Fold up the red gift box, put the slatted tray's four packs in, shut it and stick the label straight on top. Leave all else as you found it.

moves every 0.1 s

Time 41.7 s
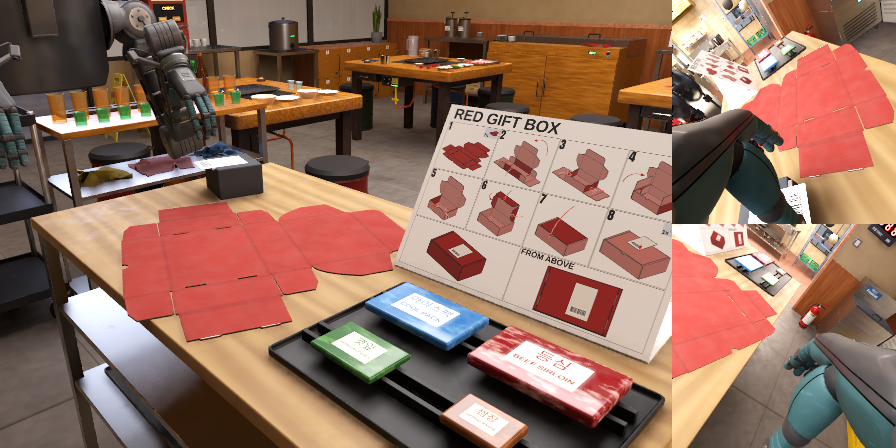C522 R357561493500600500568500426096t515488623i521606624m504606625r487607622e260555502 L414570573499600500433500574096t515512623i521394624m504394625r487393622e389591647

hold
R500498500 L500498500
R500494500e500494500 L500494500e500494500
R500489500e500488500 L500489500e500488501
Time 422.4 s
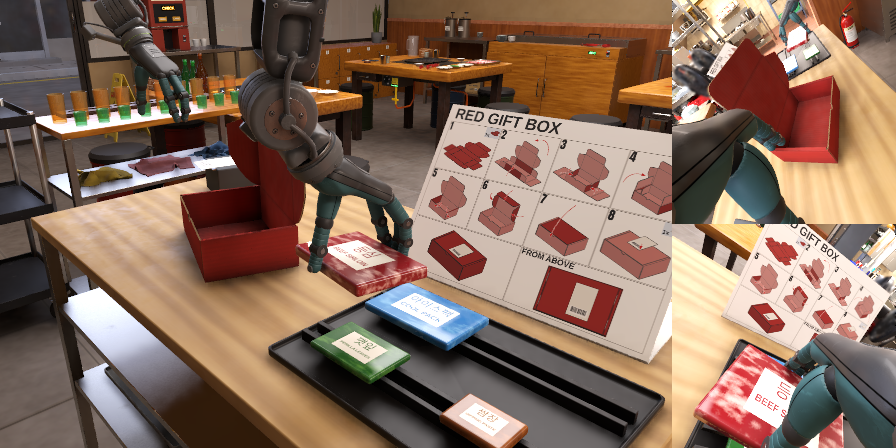C522 R503575417500600500587500549096t516490624i521604625m504601626r488601622e495439398 L408553542500600500417500555096t515513623i524396625m506393625r490460566e360473638

R451503520500505500500
R451503521500505501500
R454503524500505501500
R458503528500505500500
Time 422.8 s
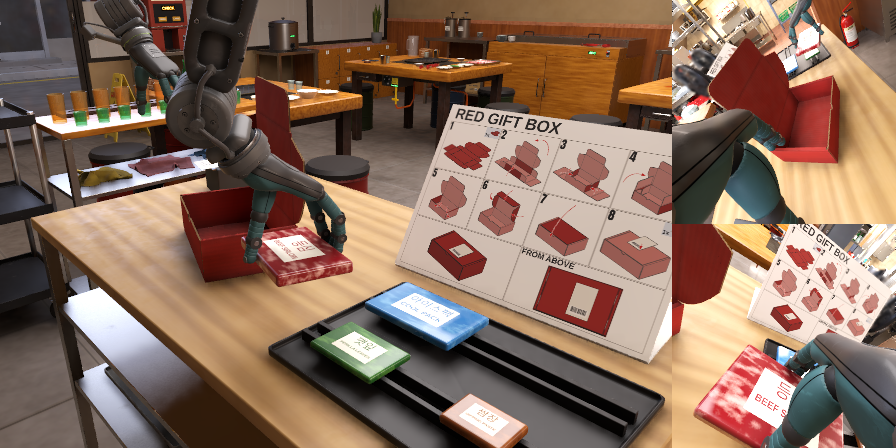C522 R483577426500600500591500542096t516490624i521604625m504601626r488601622e488446395 L408553542500600500417500555096t515513623i524396625m506393625r490460566e360474638

R461503532500504500500
R466503537501503500500
R473502541
R479502543500501500500
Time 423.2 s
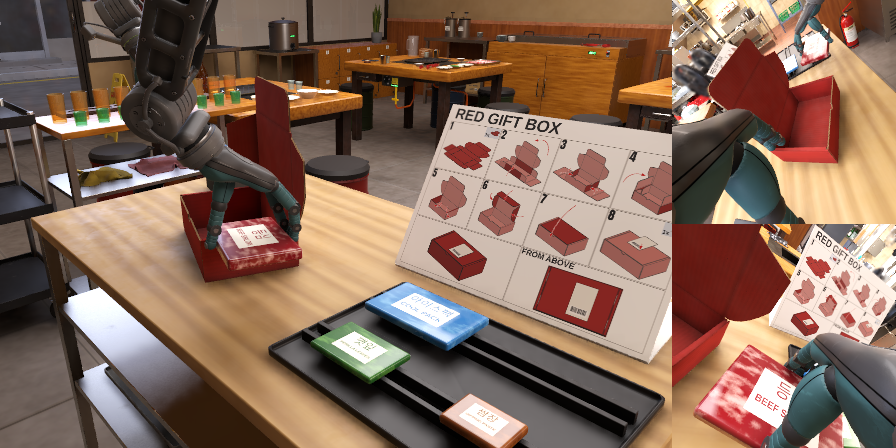C522 R468578442500600500593500538096t516490624i521604625m504601626r487601622e477455392 L408553542500600500417500555096t515513623i524396625m506393625r490460566e360474638

R483501545e480526502
R486501546
R487501547
R487501547t499531504
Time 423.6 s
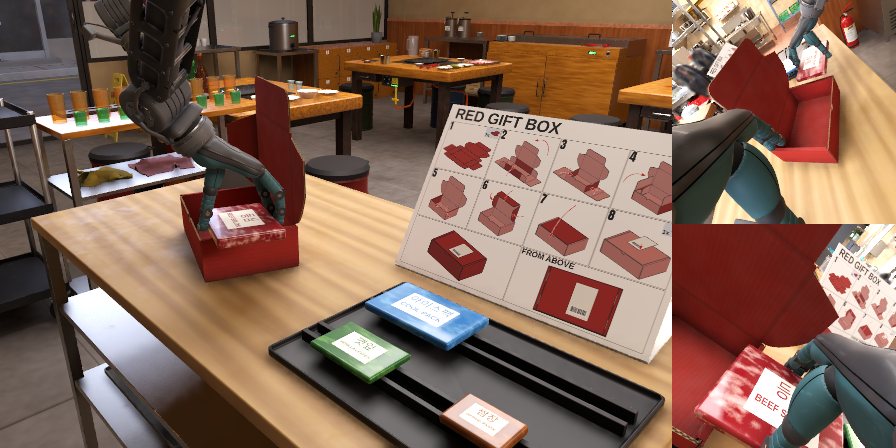C522 R462579461500600500593500537096t516490624i521604625m504601626r487601622e468467393 L408553542500600500417500555096t515513623i524396625m506393625r490460566e360474638

R486500547
R487501547e471531513
R487501546
R488502543
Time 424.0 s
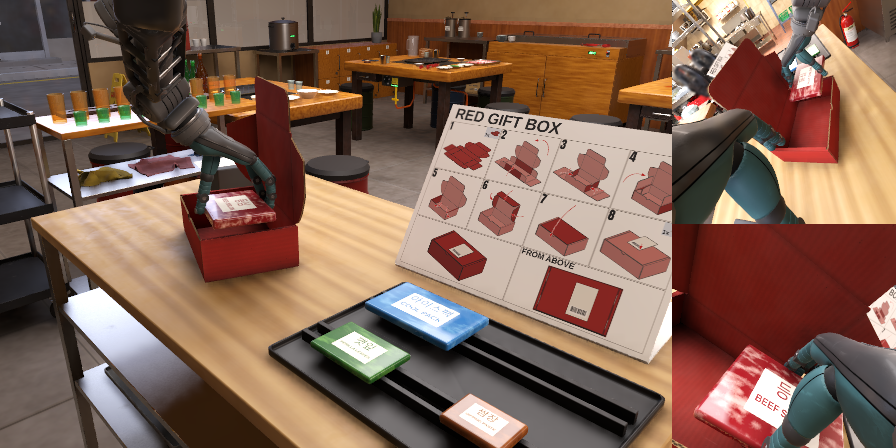C522 R456580481500600500593500537096t515490624i521604625m504601626r487601622e456480399 L408553542500600500417500555096t515513623i524396625m506393625r490460566e360474638

R489503539
R490504536
R490505533
R493504525
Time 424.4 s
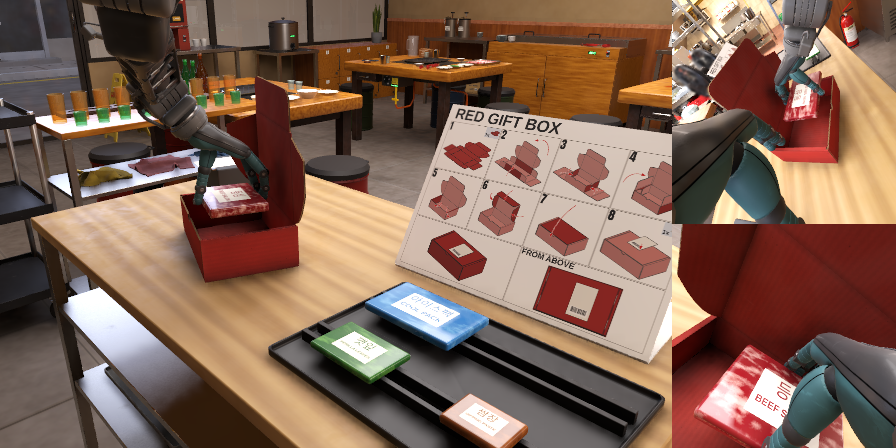C522 R451581497500600500593500537096t515490624i521604625m504601626r487601622e447491407 L408553542500600500417500555096t515513623i524396625m506393625r490460566e360474638

R497502512
hold
hold
hold
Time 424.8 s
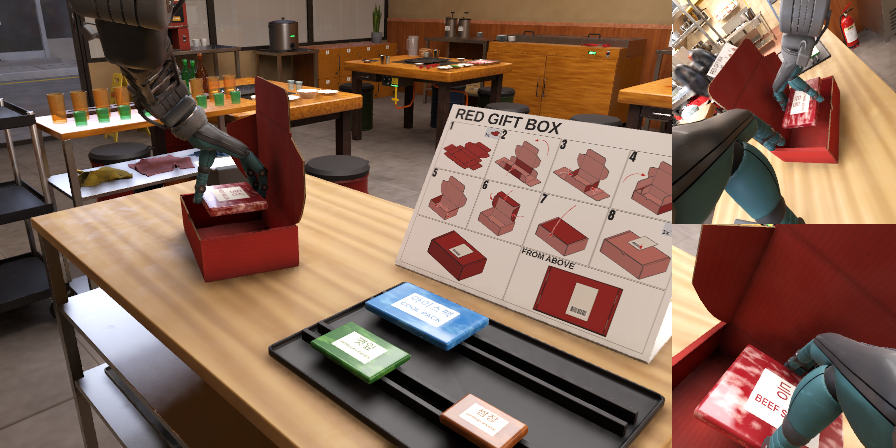C522 R451582500500600500593500537096t515490624i521604625m504601626r487601622e446493410 L408553542500600500417500555096t515513623i524396625m506393625r490460566e360474638

hold
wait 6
Rt501532504i499489503r500496501
hold
hold
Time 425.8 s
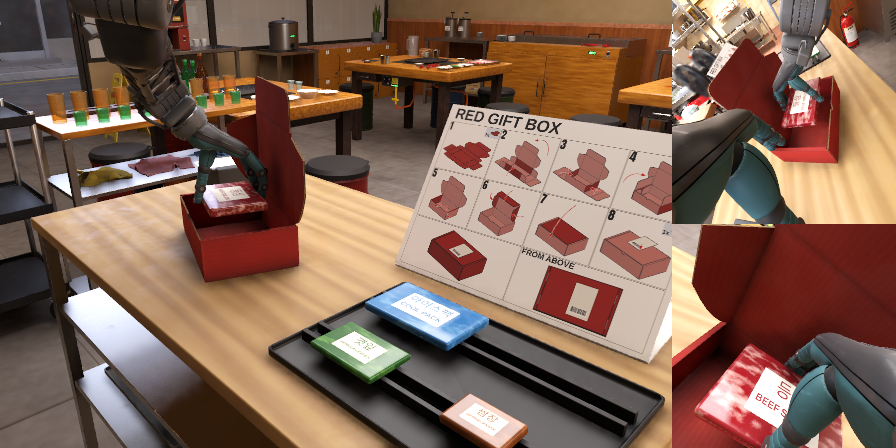C522 R451582500500600500593500537096t515490624i521604625m504602626r487601622e446493410 L408553542500600500417500555096t515513623i524396625m506393625r490460566e359474638

hold
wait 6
Rt499531503i500488503m500491500
hold
hold
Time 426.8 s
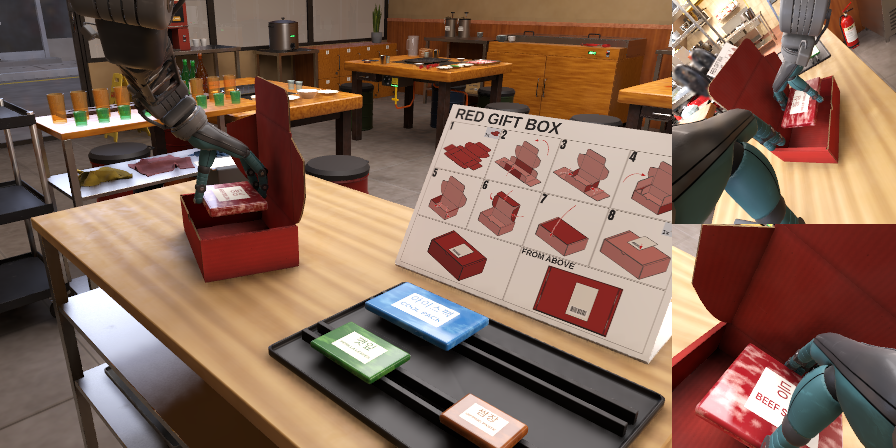C522 R451582500500600500593500537096t516491624i521605624m504602626r487602622e446493410 L408553542500600500417500555096t515513623i524396625m506393625r490460566e359474638

hold
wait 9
Rt498530504r501496501
hold
hold
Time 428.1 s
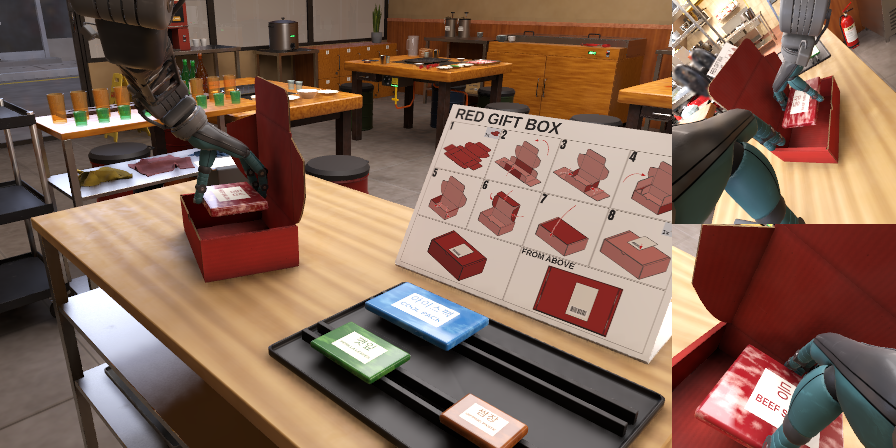C522 R451582500500600500593500537096t514490624i521604625m504602626r487602622e446493410 L408553542500600500417500555096t515513623i524396625m506393625r490460566e359474638

hold
hold
Rt501531504
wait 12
Rt501531504r500497500
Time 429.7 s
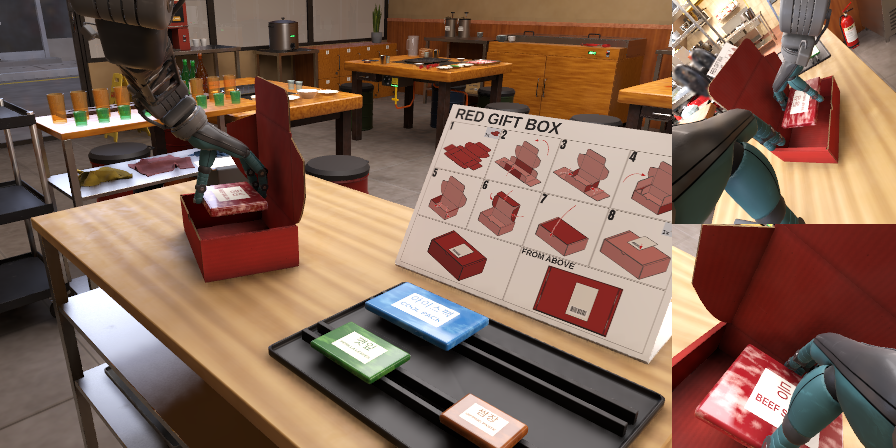C522 R451582500500600500593500537096t515490624i521605624m504602626r487602622e446493410 L408553542500600500417500555096t515513623i524396625m506393625r490460566e359474638

hold
hold
Rt501531504r500496501
hold
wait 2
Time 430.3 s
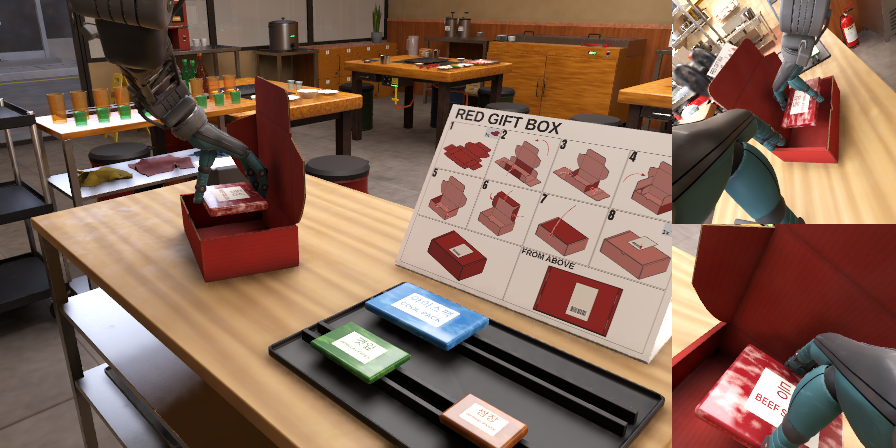C522 R451582500500600500593500537096t516490624i521605624m504602626r487602622e446493410 L408553542500600500417500555096t515513623i524396625m506393625r490460566e359474638

hold
R502511504
R503523508
R503531508
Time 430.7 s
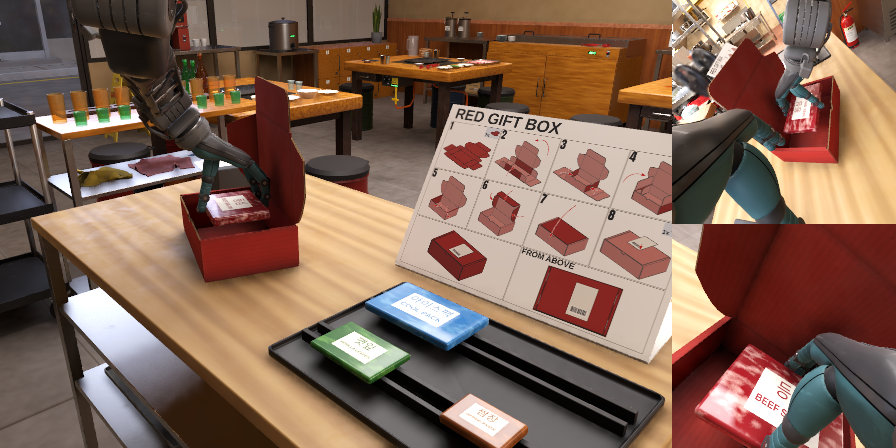C522 R451589502500600500593500537096t516490624i521605624m504602626r487602622e445496412 L408553542500600500417500555096t515513623i524396625m506393625r490460566e360474638

R501533503
R500533499
R500531500
R500525500
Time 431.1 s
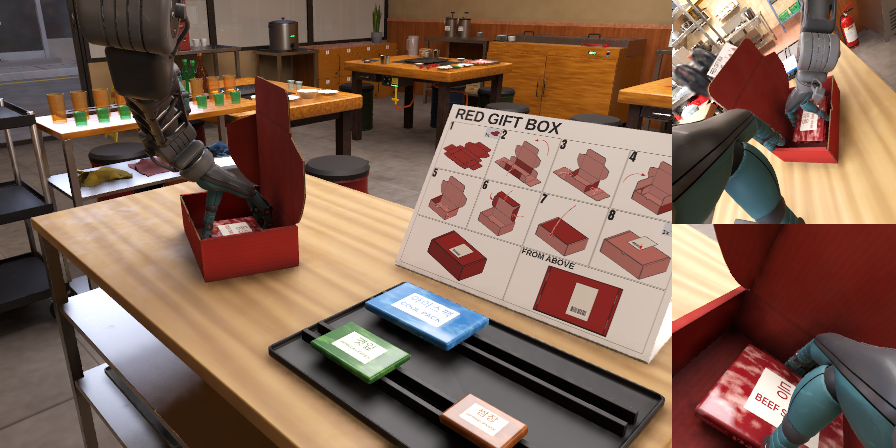C522 R452603502500600500593500537096t516490624i521605624m504602626r487602622e444501419 L408553542500600500417500555096t515513623i524396625m506393625r490460566e360474638

R500517500
R500508499
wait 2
Rt499532504m501492501r501497500
hold
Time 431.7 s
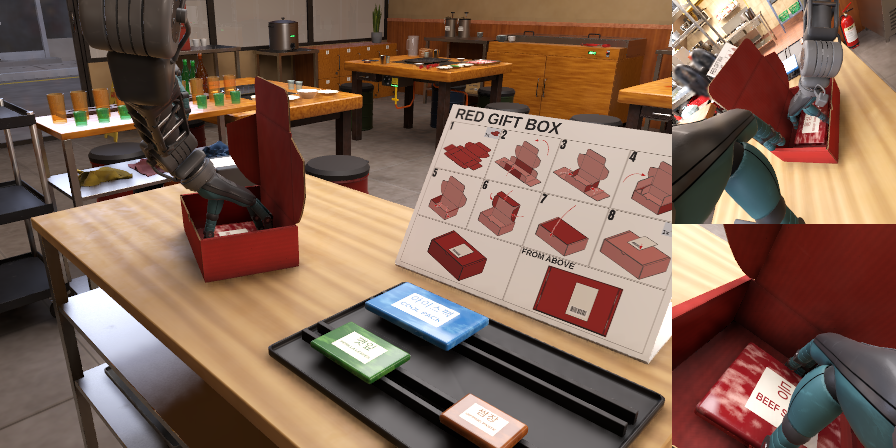C522 R452605502500600501593500537096t515490624i520605624m504602626r487601622e443502421 L408553542500600500417500555096t515513623i524396625m506393625r490460566e360474638

hold
hold
R500503500t499522504i500492503m500494501
Rt500506502i500498501m500498500r500499500
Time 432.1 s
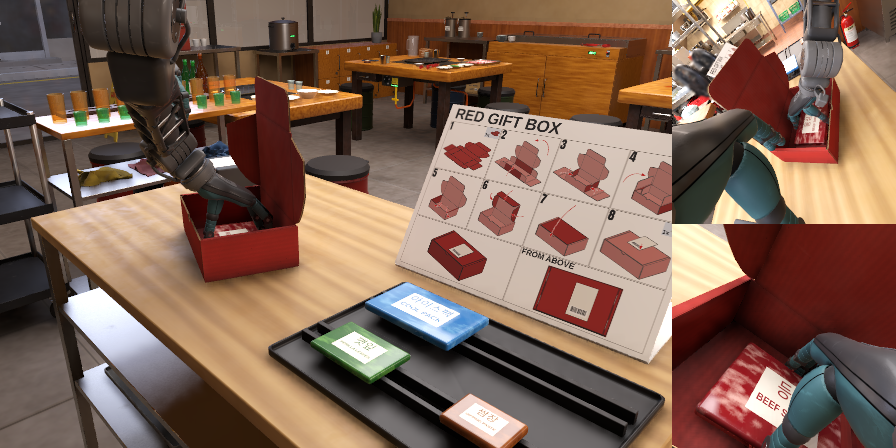C522 R452605502500600501593500537096t515490624i521605625m504602626r487602622e443502421 L408553542500600500417500555096t515513623i524396625m506393625r490460566e360474638

Rt500499500i500502499m500501500r500501500
Rt500497499i500504498m500504500r500503500
Rt500496498i500506497m500507499r500506499
R499502499t500494497i501512495m500510497r500509497
Rt500495497i501509494m500511496
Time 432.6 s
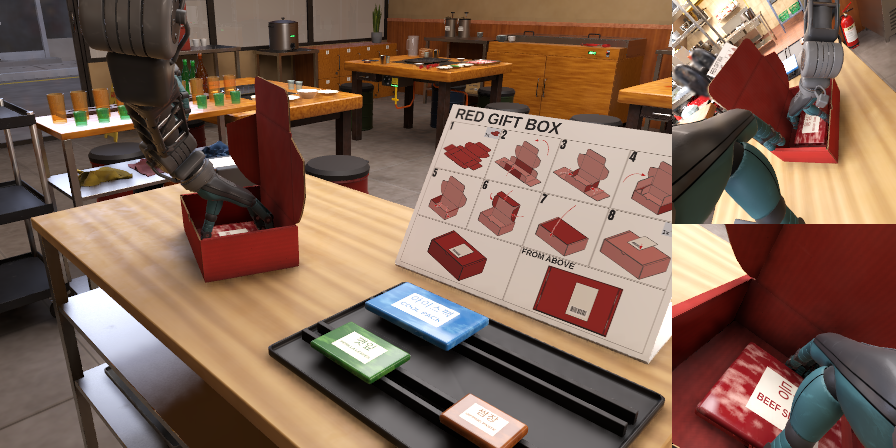C522 R452606502501600500593499537096t515484621i520609623m504608624r487608620e443502421 L408553542500600500417500555096t515513623i524396625m506393625r490460566e359474638

Rt501498499i501504497m500508497
Rt500501500i500498500m500501499
Ri500497502m500498501
R500496500m500497501
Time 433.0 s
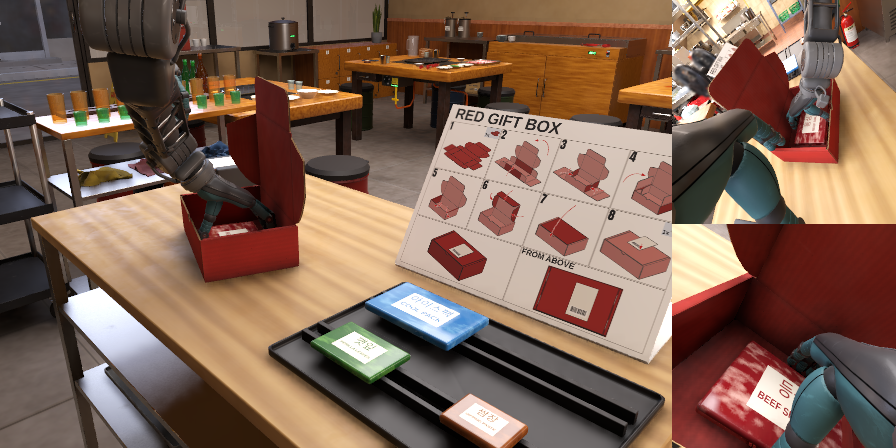C522 R451606502500600500593500537096t516483621i521613620m504614622r487612619e443502421 L408553542500600500417500555096t515513623i524396625m506393625r490460566e359474638

R500480500
R500464499
R500457498
R501457494
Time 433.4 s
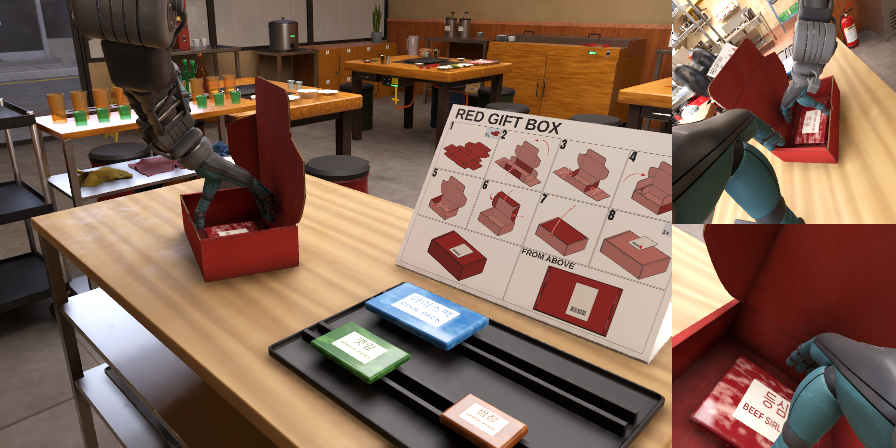C522 R451596502500600500593500537096t515483620i521611622m504612623r487612619e444498415 L408553542500600500417500555096t515513623i524396625m506393625r490460566e359474638

R503462481e513478474
R505469466e519471470
R509478456e523465469
R511485452e526463471
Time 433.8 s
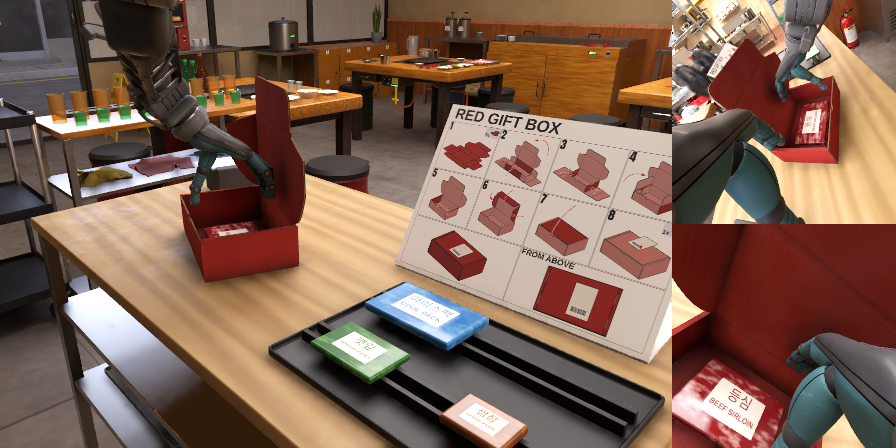C522 R454580489500600500593500537096t515483620i521611622m504612623r487612619e451486403 L408553542500600500417500555096t515513623i524396625m506393625r490460566e359473638

R513491450
R515495449
R515498449
R515499449
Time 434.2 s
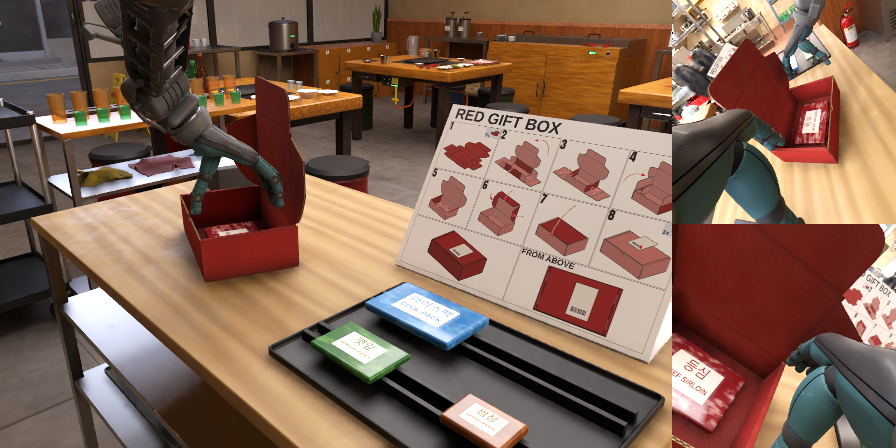C522 R459577468500600500593500537096t515483620i521611622m504612623r487612619e464470394 L408553542500600500417500555096t515513623i524396625m506393625r490460566e359474638

R515499449
R517499450
R520499452
R524500454500499500500
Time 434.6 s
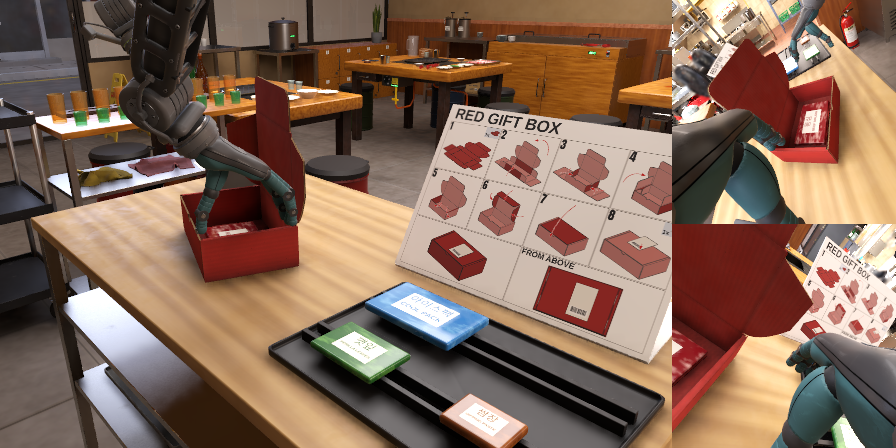C522 R466577449500600500593500537096t515483620i521611622m504612623r487612619e476457392 L408553542500600500417500555096t515513623i524396625m506393625r490460566e359474638

R531501460500498500500
R539502467499497500500
R546502477499495500500
R550503485500494500500
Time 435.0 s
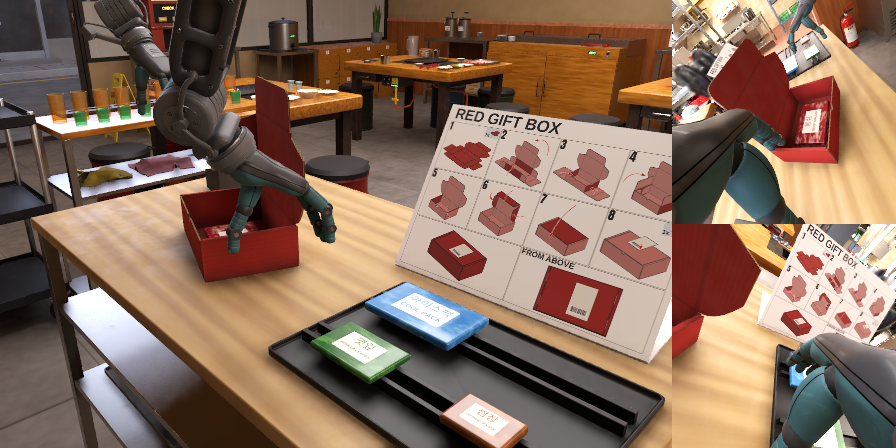C522 R482578433500600500591500542096t515483620i521611622m504612623r487612619e486448394 L408553542500600500417500555096t515513623i524396625m506393625r490460566e359474638

R552504492500494500500
R552504496500494500500
R552504498500494500500
R552504498500494500500
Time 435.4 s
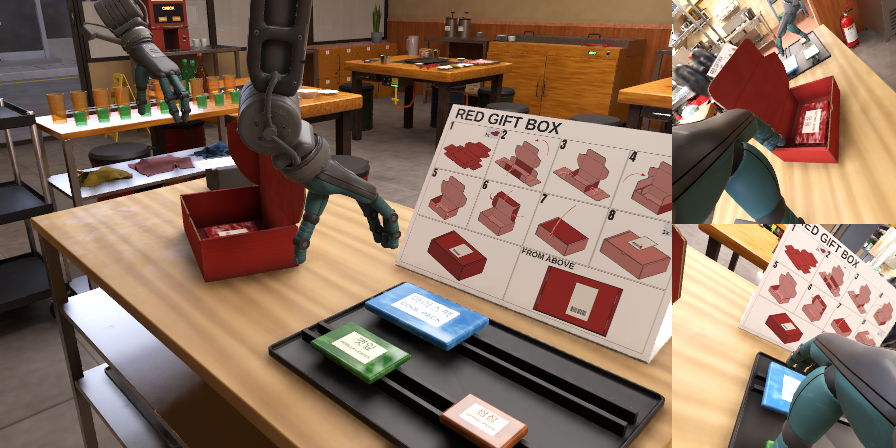C522 R504579430500600500587500550096t515483620i521611622m504612623r487612619e491444396 L408553542500600500417500555096t515513623i524396625m506393625r490460566e359474638

R549506498500494500500
R547507498500495499500
R544509498500495499500
R539509498500495500500
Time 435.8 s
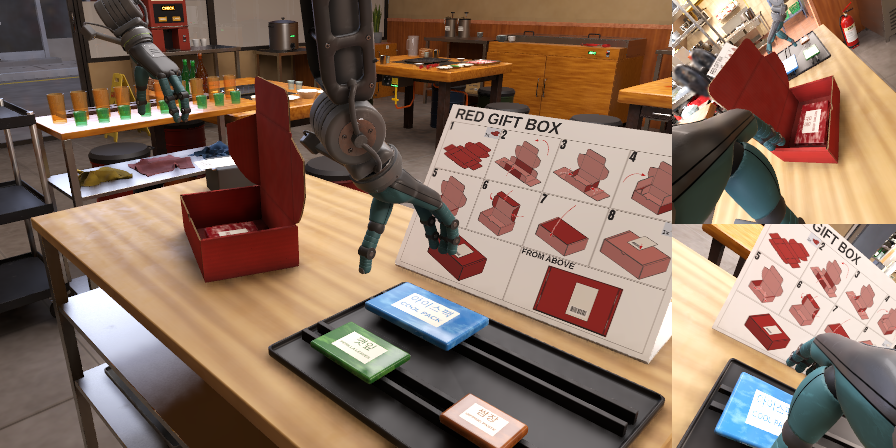C522 R522582429500600500583500556096t515483620i521611622m504612623r487612619e491448396 L408553542500600500417500555096t515513623i524396625m506393625r490460566e359474638

R523506499
R508502499
hold
hold
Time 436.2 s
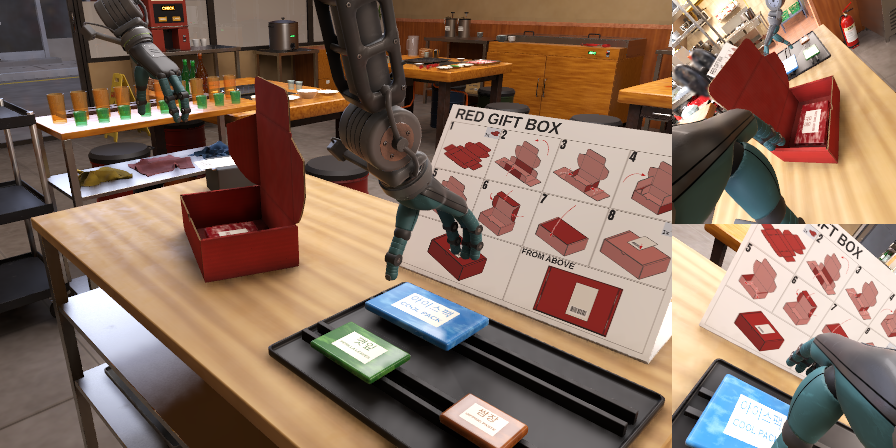C522 R531584429500600500581500559096t515483620i521611622m504612623r487612619e489451396 L408553542500600500417500555096t515513623i524396625m506393625r490460566e359474638

hold
hold
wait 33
R500503500500499500500
R498516499500495500500
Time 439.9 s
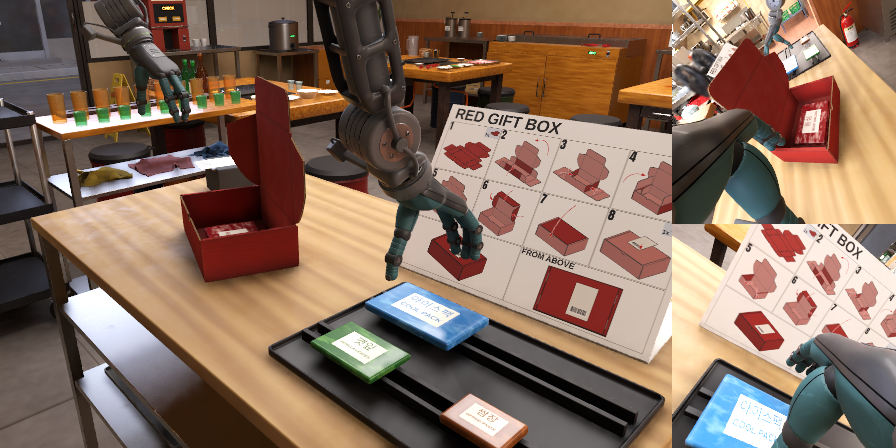C522 R531584429500600500581500559096t515483620i521611622m504612623r487612619e489451396 L408553542500600500417500555096t515513623i524396625m506393625r490460566e359474638

R496530498500492500500
R496533499500493500500
R498528500500495500500
R500523500
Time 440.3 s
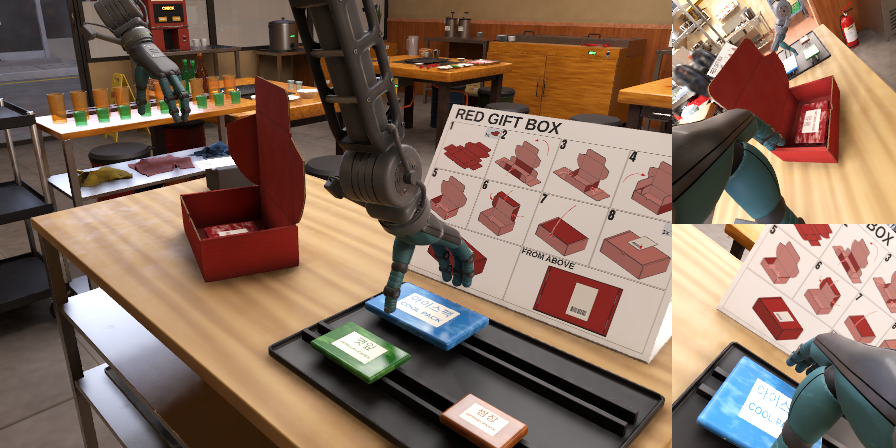C522 R530596429500600500574500567096t515483620i521611622m504612623r487612619e485464399 L408553542500600500417500555096t515513623i524396625m506393625r490460566e359474638

R500520500
R500512500
R500504500
hold
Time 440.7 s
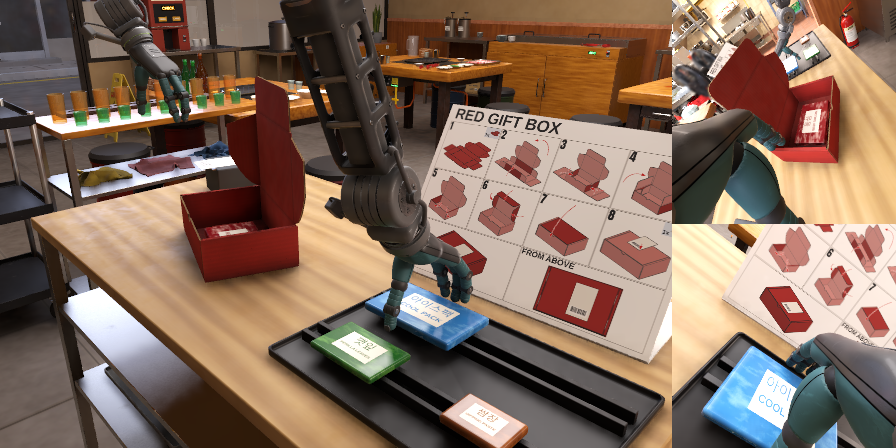C522 R530602429500600500574500567096t515483620i521611622m504612623r487612619e484470401 L408553542500600500417500555096t515513623i524396625m506393625r490460566e359474638

hold
hold
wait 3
Rt500504503i500494503m500495503r500496503
hold
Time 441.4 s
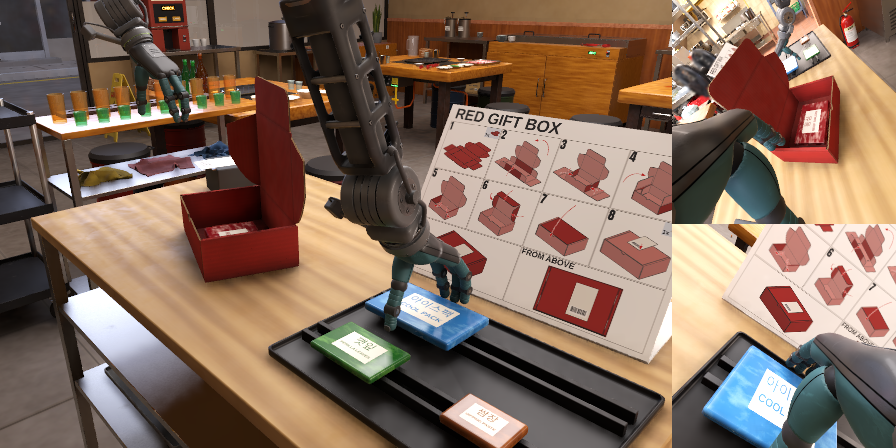C522 R530602429500600500574500567096t515483621i521610622m504610623r487611619e484470401 L408553542500600500417500555096t515513623i524396625m506393625r490460566e359474638

Rt500505503i500494503m500494502r500495502
Rt500506502i500495501m500494500r500493501
Ri500496501m500495500
Rt500504501i500501500m500495500r500495500
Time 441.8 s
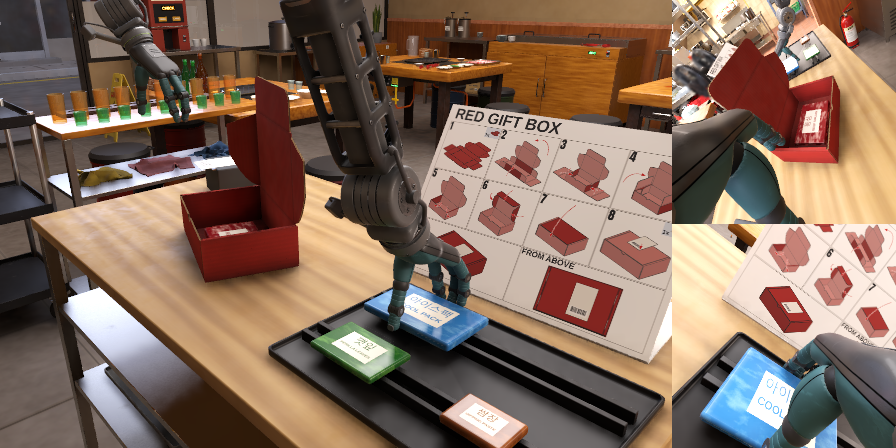C522 R530602429500600500574500567096t515489623i521601626m504602625r487603622e484470401 L408553542500600500417500555096t515513623i524396625m506393625r490460566e359474638

Rt500498499m500495500r500495500
Rm500495500r500495500
Rm500499500r500495500
Rt500515503i500496501m500498500r500498500
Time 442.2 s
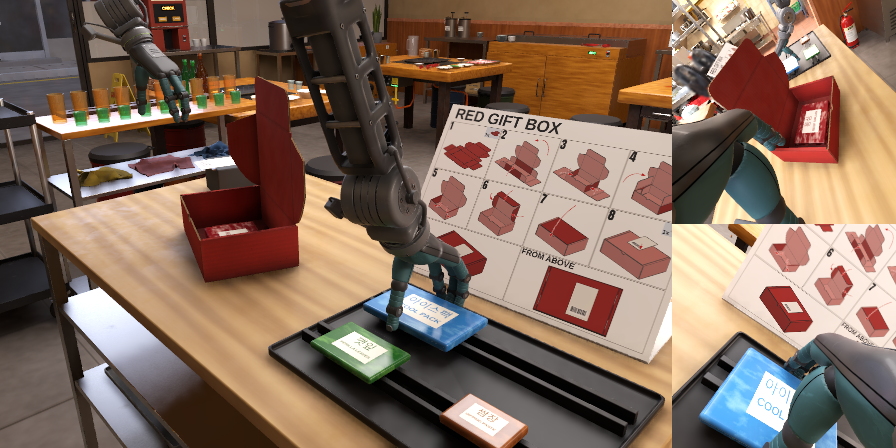C522 R530602429500600500574500567096t515487623i521603625m504598625r487598622e484470401 L408553542500600500417500555096t515513623i524396625m506393625r490460566e359474638

Rt500527504i500489502m500494500r500498500
Rt501534503i500486503m500492500r500496501
R500498500m500492500r500494501
R500492500
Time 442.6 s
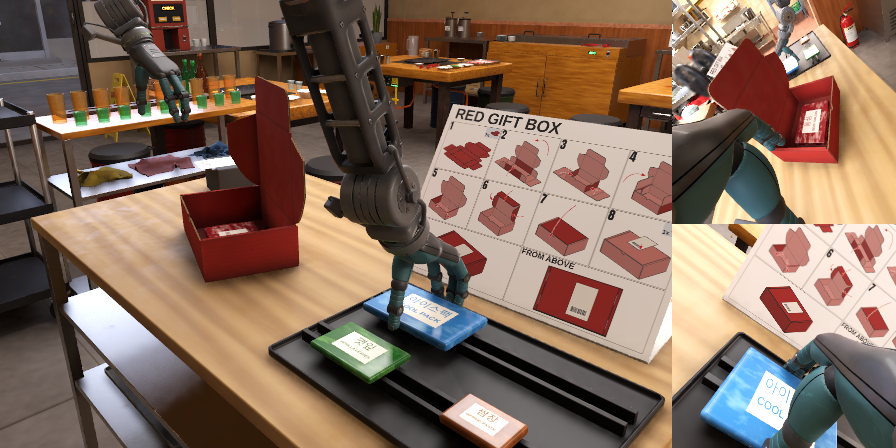C522 R529601429500600500574500567091t516492624i521599626m504597625r487597622e484469401 L408553542500600500417500555096t515513623i524396625m506393625r490460566e359474638

R500483500t500531502m500492500r501495500
R499470499
R493464500500501500500
R479469502500504500500
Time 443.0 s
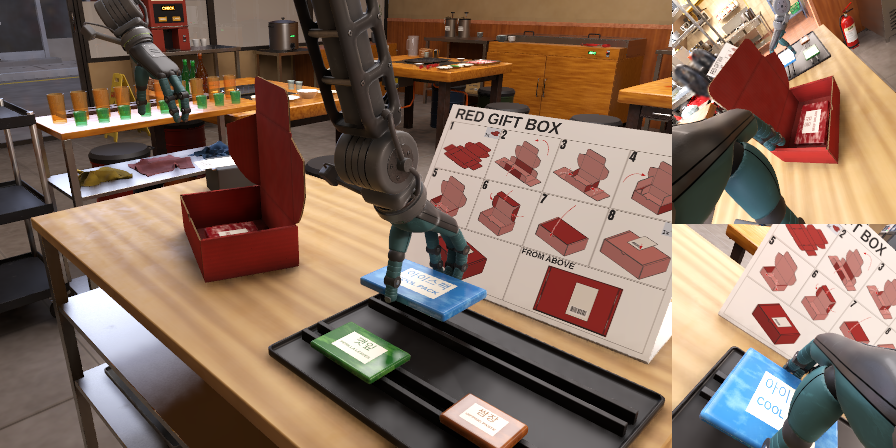C522 R527589428500600500575500566091t516492624i521599626m504597625r488597621e486458397 L408553542500600500417500555096t515513623i524396625m506393625r490460566e359474638

R465479504500506500500
R454486504500508500500
R450489503500509500500
R446491502500509500500
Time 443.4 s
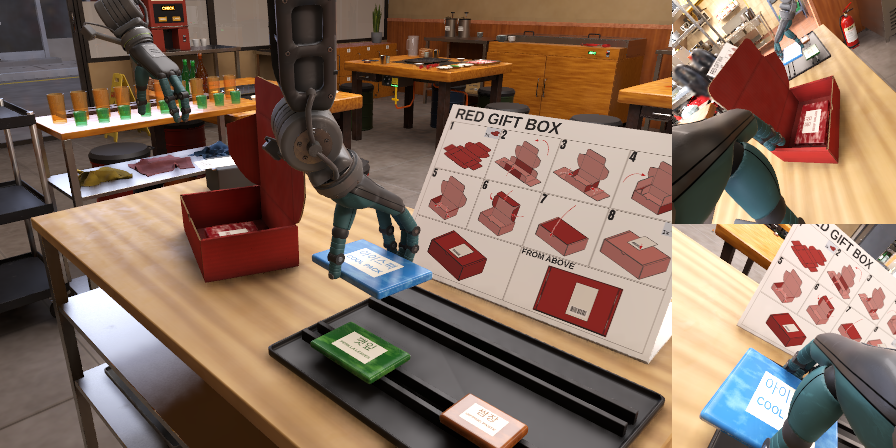C522 R510584430500600500581500558091t516492624i521599626m504597625r488597621e488448395 L408553542500600500417500555096t515513623i524396625m506393625r490460566e359474638

R445492502500509500500
R446492503500510500500
R447492505500510500500e491506497
R449493511500508500500e488509496
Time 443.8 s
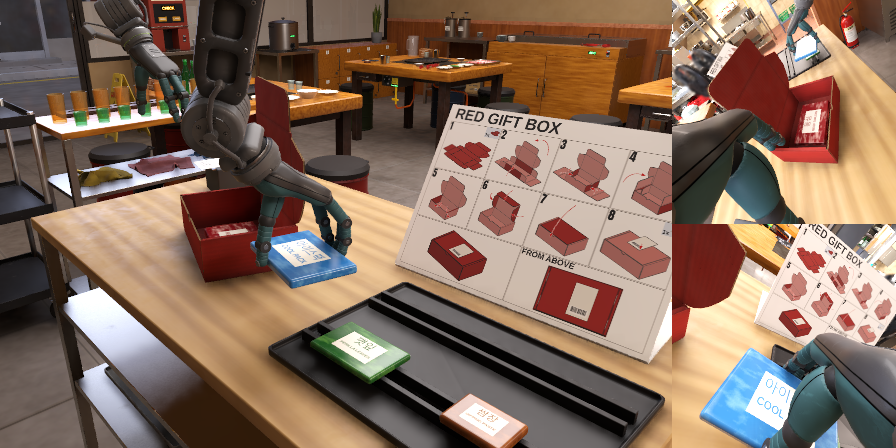C522 R484580432500600500590500545091t516492624i521599626m504597625r488597621e485448394 L408553542500600500417500555096t515513623i524396625m506393625r490460566e360474638

R453494519500507500500e483513495
R458496528500506501500
R465497536500504500500
R474499543500503500500
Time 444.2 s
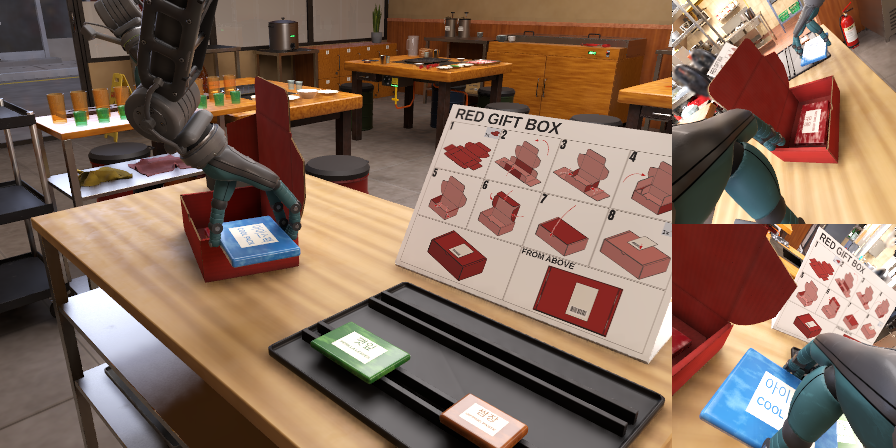C522 R468578444500600500593500538091t516492624i521599626m504597625r488597621e476455392 L408553542500600500417500555096t515513623i524396625m506393625r490460566e360474638

R480500546t499530502m501492500r500494501
R485501548
R486501548
R486501549
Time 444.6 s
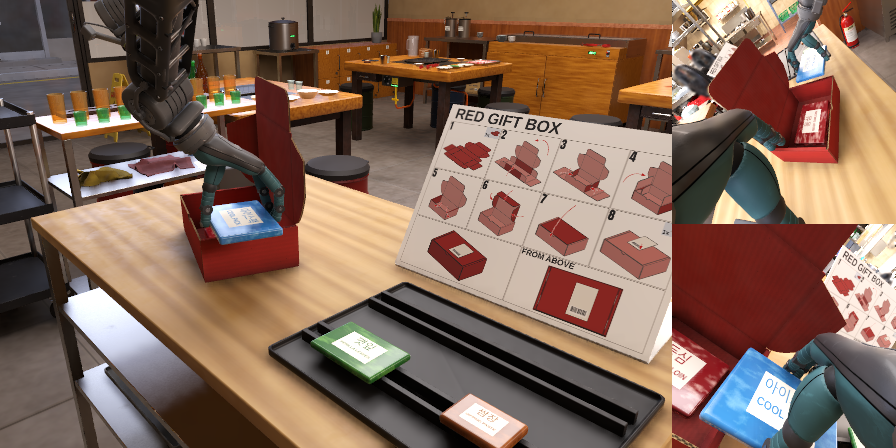C522 R461579465500600500593500537091t515492624i521599626m504597625r487597622e465467393 L408553542500600500417500555096t515513623i524396625m506393625r490460566e360474638

R487501549
R488501549
R487501547e469532518
R487502544
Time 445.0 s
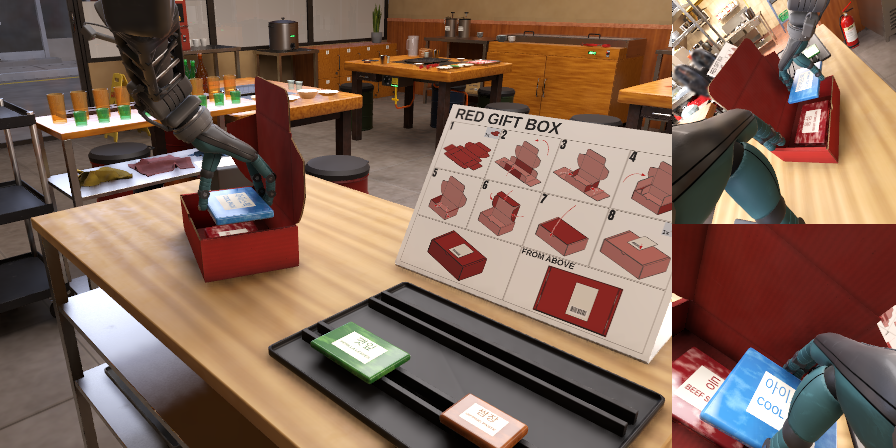C522 R456579485500600500593500537091t515492624i521599626m504597625r487597622e453481399 L408553542500600500417500555096t515513623i524396625m506393625r490460566e360474638

R488504540 L500500500
R490505537
R491506533
R494504521
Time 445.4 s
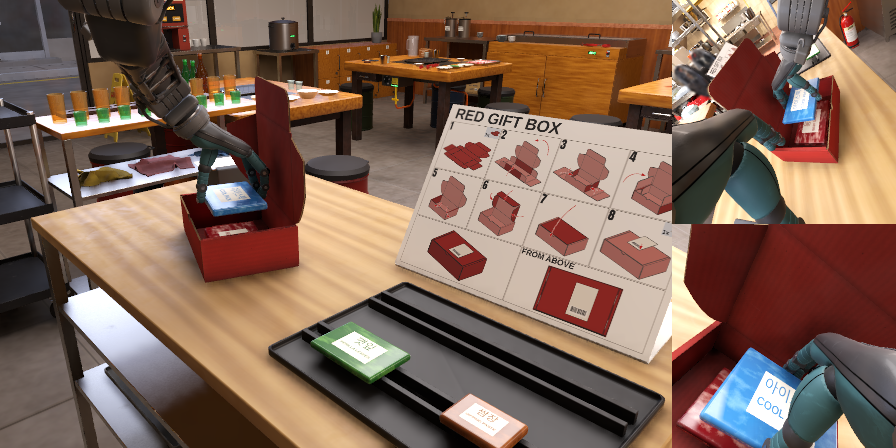C522 R452582500500600500593500537091t515492624i521599626m504597625r487597622e444492408 L408553542500600500417500555096t515513623i524396625m506393625r490460566e360474638

R498501508
hold
hold
hold
hold
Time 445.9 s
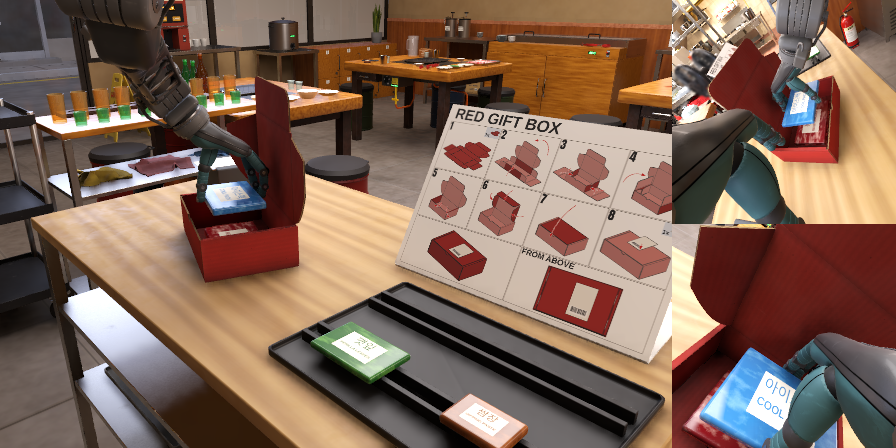C522 R451582501500600500593500537091t515492624i521599626m504597625r487597622e443493410 L408553542500600500417500555096t515513623i524396625m506393625r490460566e360474638

hold
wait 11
R500510503
R501521505
R501528505
